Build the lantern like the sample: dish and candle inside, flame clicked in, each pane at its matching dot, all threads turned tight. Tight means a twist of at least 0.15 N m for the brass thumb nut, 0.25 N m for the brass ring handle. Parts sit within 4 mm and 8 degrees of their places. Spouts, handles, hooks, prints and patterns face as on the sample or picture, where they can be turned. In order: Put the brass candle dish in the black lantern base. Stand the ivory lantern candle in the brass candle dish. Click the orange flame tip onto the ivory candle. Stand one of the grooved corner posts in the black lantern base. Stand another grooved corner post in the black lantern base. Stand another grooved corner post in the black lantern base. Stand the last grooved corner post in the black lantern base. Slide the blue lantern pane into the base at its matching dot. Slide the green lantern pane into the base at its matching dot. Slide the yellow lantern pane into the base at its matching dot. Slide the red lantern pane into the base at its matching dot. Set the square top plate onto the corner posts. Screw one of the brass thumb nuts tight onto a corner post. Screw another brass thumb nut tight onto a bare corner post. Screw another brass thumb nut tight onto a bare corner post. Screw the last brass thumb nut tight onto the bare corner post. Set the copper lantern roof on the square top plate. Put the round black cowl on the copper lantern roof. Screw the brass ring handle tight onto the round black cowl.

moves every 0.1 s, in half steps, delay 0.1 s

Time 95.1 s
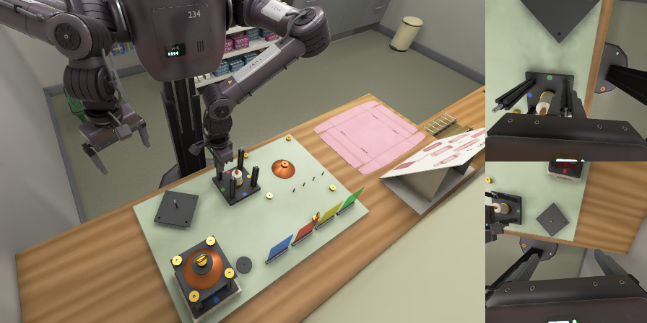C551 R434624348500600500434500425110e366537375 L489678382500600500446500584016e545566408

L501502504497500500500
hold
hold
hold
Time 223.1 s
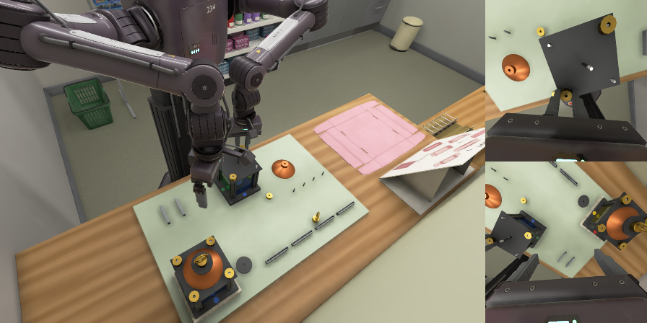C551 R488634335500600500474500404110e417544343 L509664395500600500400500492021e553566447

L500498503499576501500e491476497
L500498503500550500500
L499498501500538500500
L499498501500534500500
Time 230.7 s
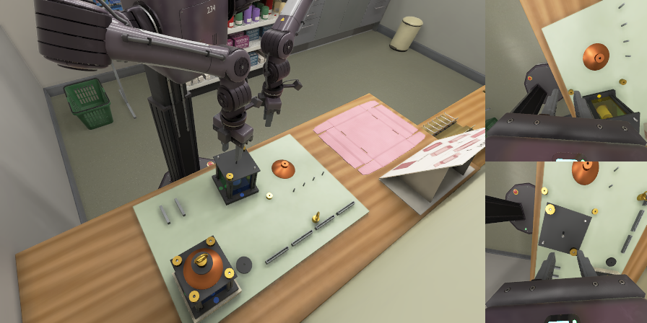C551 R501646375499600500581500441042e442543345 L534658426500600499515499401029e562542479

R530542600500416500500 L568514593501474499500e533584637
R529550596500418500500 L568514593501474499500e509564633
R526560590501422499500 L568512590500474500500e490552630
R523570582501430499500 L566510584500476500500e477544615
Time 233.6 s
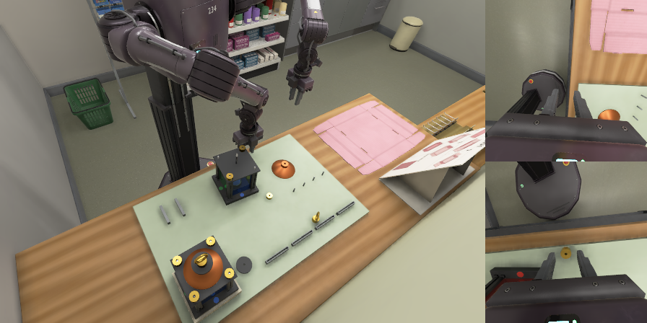C551 R515695414499600500585500553042e488576366 L565664466500600500551500414029e563568534

R499508501e499514499
Re499508499
R497500500
R496500499500500500475
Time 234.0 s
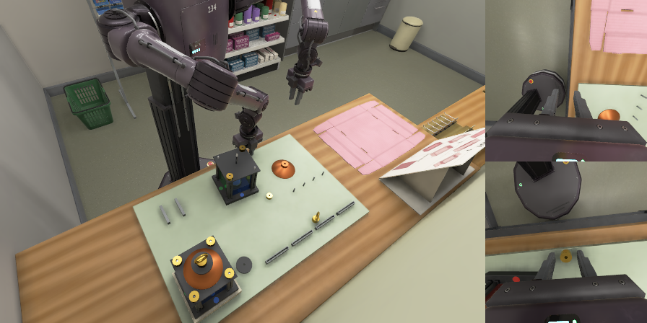C551 R515698415500600500585500553042e487580365 L565664466500600500551500414029e563568534

R497498500
R497498500
hold
hold
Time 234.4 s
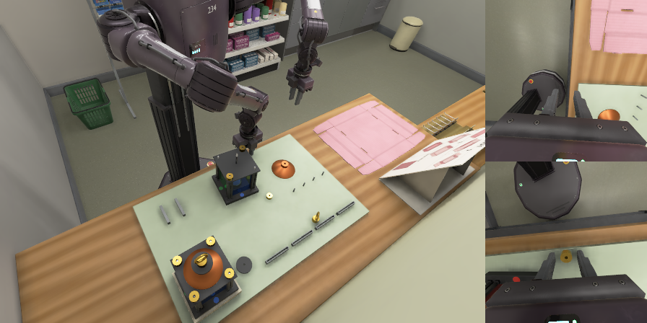C551 R515698414499600500585500553039e487580365 L565664466500600500551500414029e563568534

hold
hold
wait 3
R497478500
R494452497500496500500
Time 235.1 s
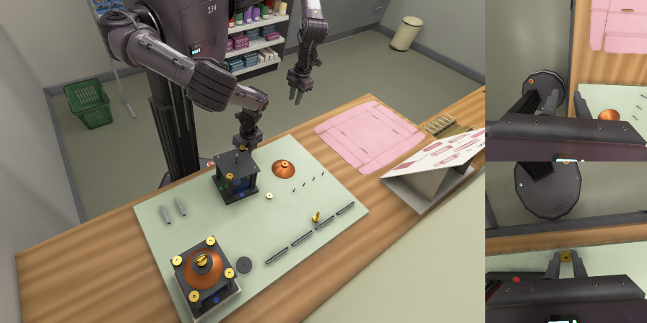C551 R515698414499600500585500553021e487580365 L565664466500600500551500414029e563568534

R489422489500486500500
R482402482499476501500e476418479
R476394473499466501500e464408476
R470394468500458500500e450412473
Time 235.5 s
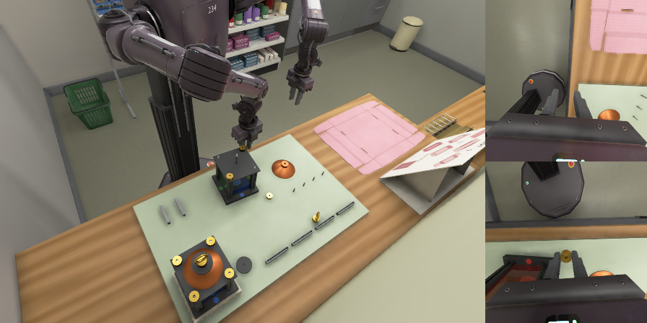C551 R513682412500600500579500562021e483567361 L565664466500600500551500414029e563568534

R469398463501452501500
R463408458500446503500
R454438447500430500500
R446468435500416500500
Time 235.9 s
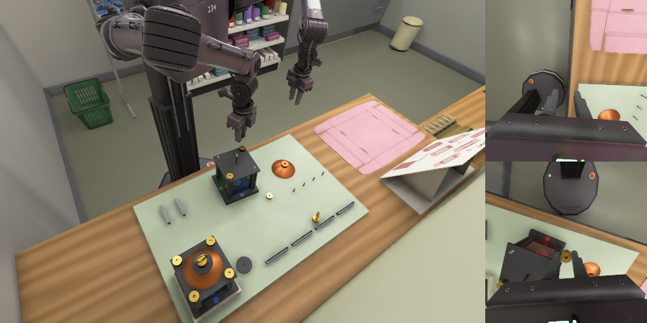C551 R506660404499600500551501586021e469549355 L565664466500600500551500414029e563567534

R442480431501410501500e416466474
R440484432501410501500e411492465
R449500444500422500500e422534454 L497498500
R460518455500440500500e445550459
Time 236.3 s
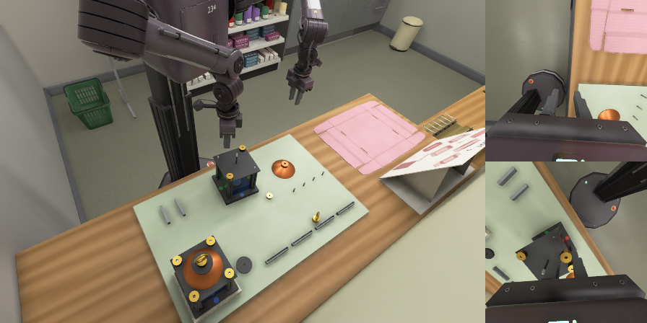C551 R494654389499600500487500599021e449542347 L565664466500600500551500414029e563568534

R479524473499466501500e476540476
R494522492e501532487
R499518501e508520494
R499512504e506506497
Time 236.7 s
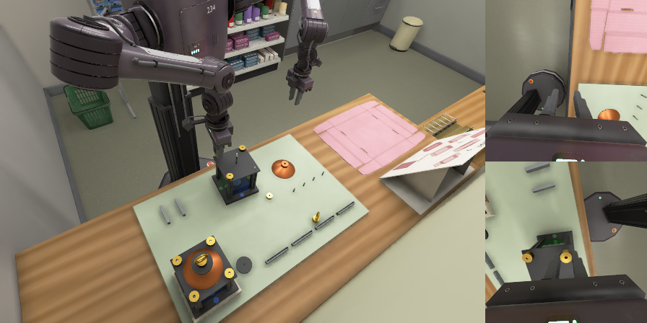C551 R489659383499600500459500591021e442552341 L565664465500600500551500414029e563568534

R499506501
hold
hold
hold
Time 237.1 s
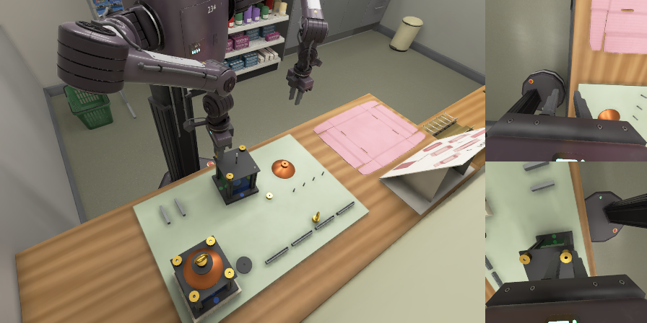C551 R489660383499600499459500591021e443553341 L565664466500600500551500414029e563568534

hold
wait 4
R496500501
hold
hold
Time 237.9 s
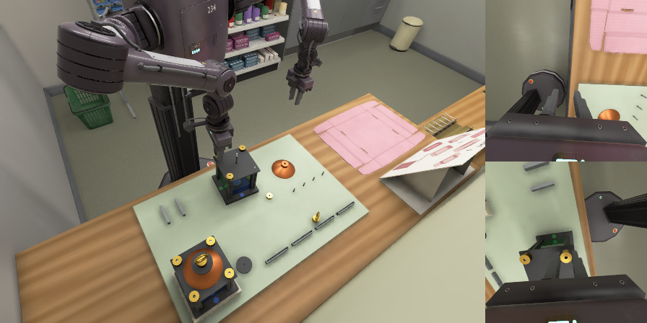C551 R489661383499600499459500591021e443553341 L565664466500600500551500414029e563568534

hold
R497500503
R496502504501500499500
R496504504
R496508504e504516496
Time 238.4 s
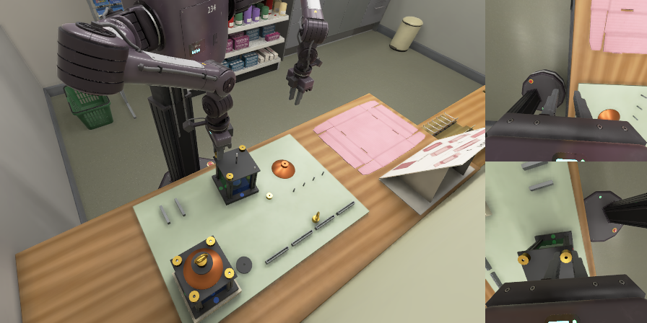C551 R489661384499600500459500591021e443553341 L565664466500600500551500414029e563568534

R497508503e501522493
R497508500e499520493
R497510500e500518494
R496508501
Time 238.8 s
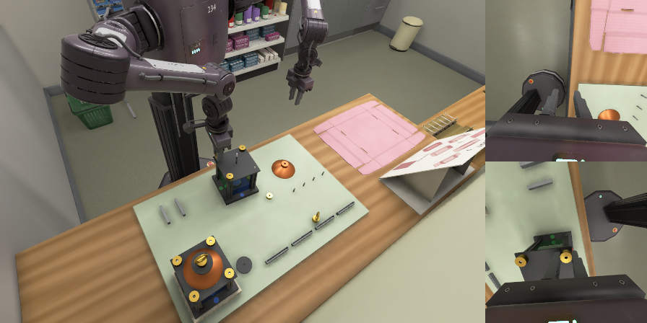C551 R489663384500600500459500591021e443557340 L565664466500600500551500414029e563568534

R496504501
hold
hold
R496502501500546500500
R496502501500590500500
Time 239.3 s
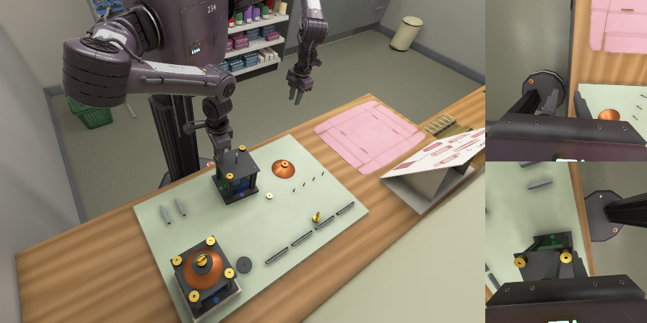C551 R489664384500600500459500591021e443558339 L565664466500600500551500414029e563568534

R496502501500604500500e494514494
R496502501500606500500
R496502501500606500500
R496502501500604500500e494514494
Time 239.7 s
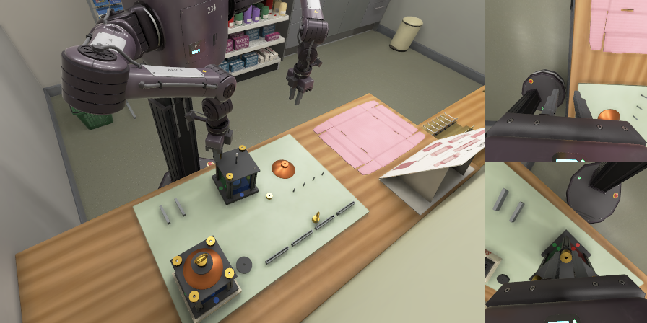C551 R489664384500600500531500595021e442561338 L565664466500600500551500414029e563568534

R496502501500604500500
R496502501500606500500
R497502503500606500500e500512497
R497502503500606500500
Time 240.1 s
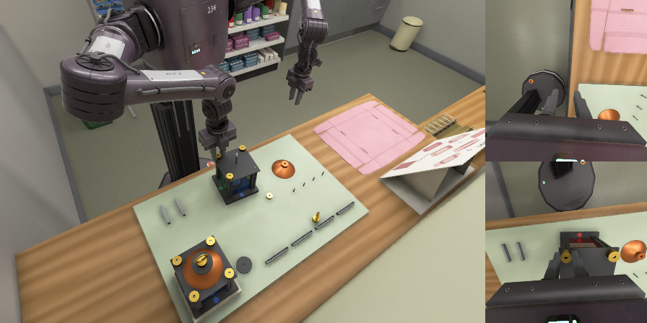C551 R489664384500600500590500544021e440564337 L565664466500600500551500414029e563568534

R497502503500606500500
R497502503500606500500e497512497
R497502503500606500500
R497502503500606500500
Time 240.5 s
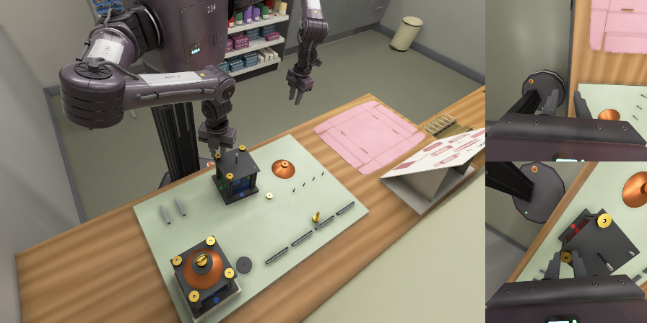C551 R489664384500600500594500465021e440567337 L565664465500600500551500414029e563568534

R499502501500606500500e501510499
R499502501500606500500
R499502501500604500500e503504500
R499502501500606500500e510488504
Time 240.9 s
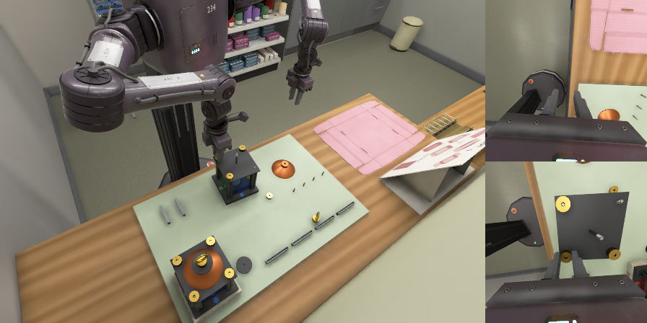C551 R489664384500600500540500408021e439569336 L565664466500600500551500414029e563568534

R499502501500606500500
R499502501500598500510e501504499
R499502501500560500508
R497502500500522500500
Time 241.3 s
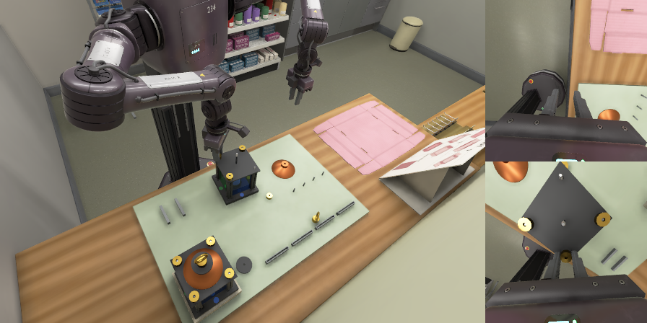C551 R489664384500600500464500407021e439568337 L565664466500600500551500414029e563568534

hold
R499500501500492500500
R499498501500452500500
R497498500500408500500
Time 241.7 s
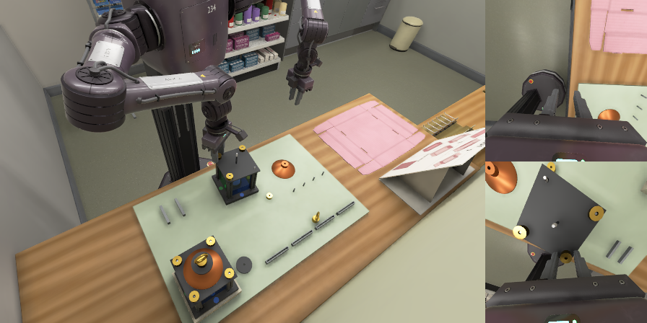C551 R489664384500600500457500410029e440569337 L565664466500600500551500414029e563568534

R497498500500390500500e506484503
R497498500500388500500
R499500501500388500500
R499500501500386500500e506486503
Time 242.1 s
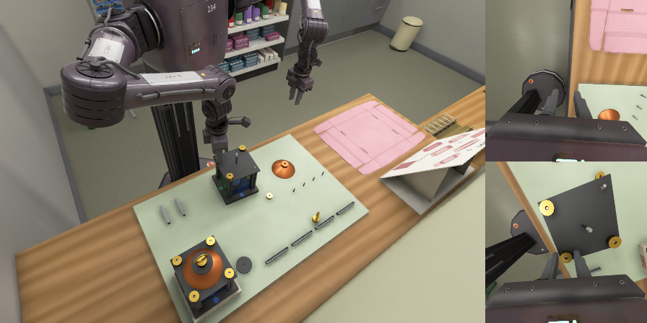C551 R489664384500600500533500405029e440566337 L565664466500600500551500414029e563567534

R497498500501386499500
R497498500500386500500
R497500500500388500500e506484503
R497500500500388500500
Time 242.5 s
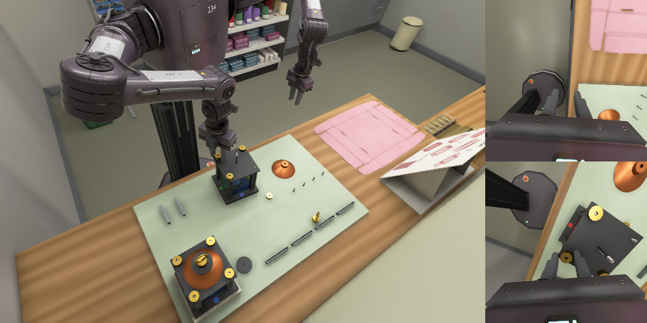C551 R489664384500600500594500465029e441564338 L565664466500600500551500414029e563568534

R499498501499386499500
R499498501501394499488e504484504
R497500500501436499500
R497500500500478500500
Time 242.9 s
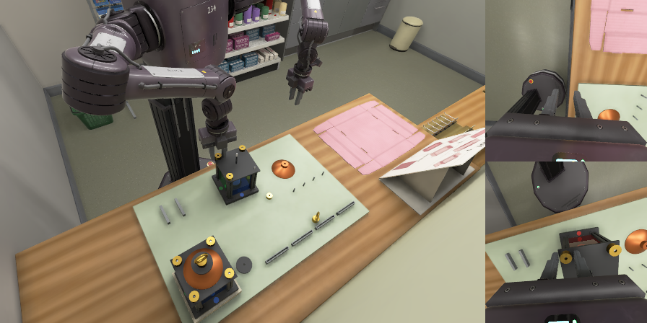C551 R489664384500600501588500547029e442560339 L565664466500600500551500414029e563568534

hold
hold
hold
hold
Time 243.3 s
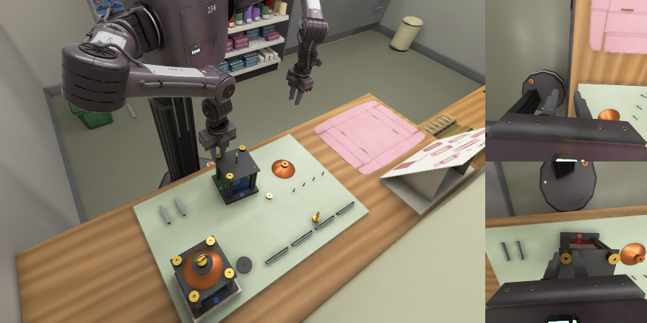C551 R489664384499600501583500555022e442560339 L565664466500600500551500414029e563568534

hold
R497498500500502500495
hold
hold
R497498500499548499500
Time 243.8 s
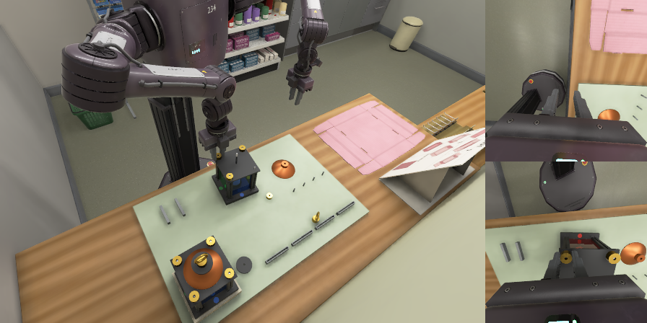C551 R489664384499600501584500554021e442560339 L565664466500600500551500414029e563568534

R497498500499596499500
R497498500500610500500e496512496
R497498500500612500500
R497498500499614499500
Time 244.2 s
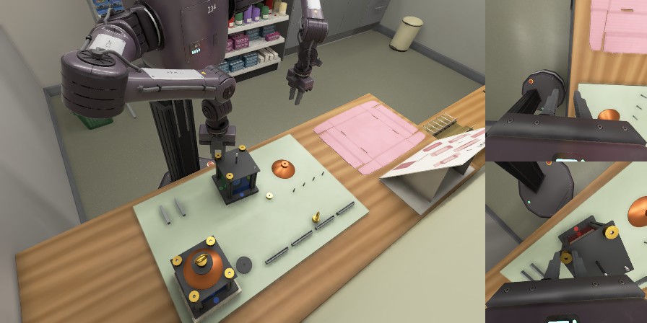C551 R489664384500600501599500489021e441562338 L565664466500600500551500414029e563568534

R497498500500614500500e500512500
R497498500500612500500
R497498500500612500500
R497498500500614500500e499512499
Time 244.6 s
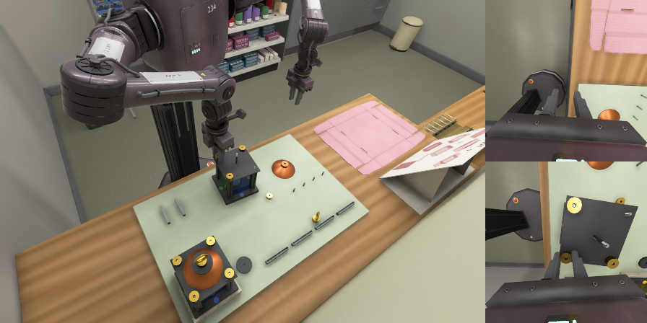C551 R489664384500600500556500417021e440565337 L565664466500600500551500414029e563568534

R497498500500614500500
R496498501500612500500
R496498501500606500510e504508501
R496498501500566500508
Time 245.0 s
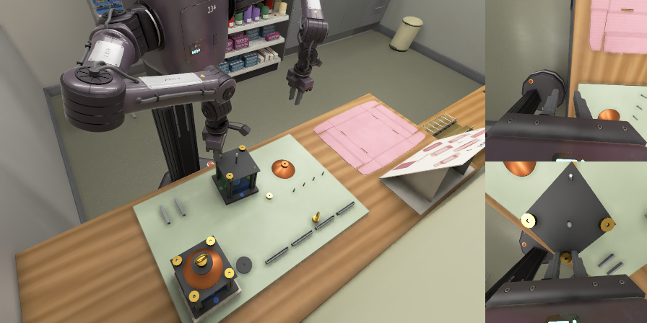C551 R489664384501600500473500404021e439569337 L565664465500600500551500414029e563568534

hold
hold
hold
hold
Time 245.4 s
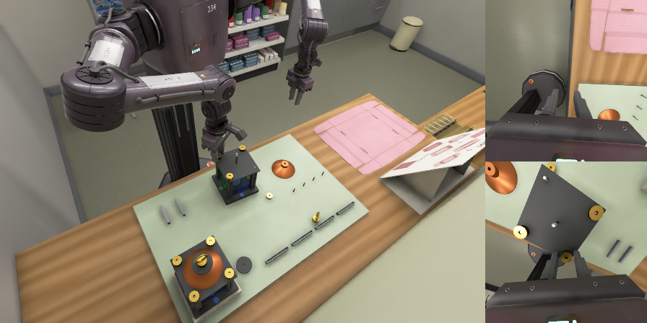C551 R489664384501600500455500411029e439569337 L565664466500600500551500414029e563567534

R499500499500492500500
R499500499500452500500
R499498501500408500500
R497498503500388500500e506486503
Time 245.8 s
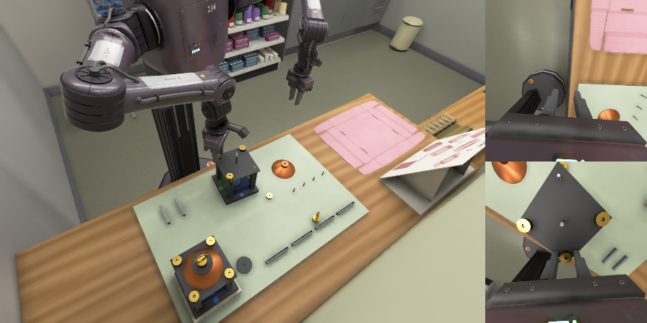C551 R489664384500600500479500402029e439569337 L565664465500600500551500414029e563567534

R496500501500384500500
R497500500500384500500
R499498499500386500500e507484504
R499498501499386499500
